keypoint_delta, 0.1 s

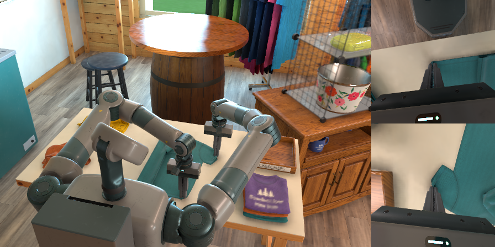R 174 1030 1305, 1 100 0, -97 1 24, 1. L 14 1030 1024, 0 100 0, -97 0 24, 4. Base. Camera 1045, 1 55 83, 100 -2 0

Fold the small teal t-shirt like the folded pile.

R499503501496501500504500498 L499503500494500502503500500 B500500500
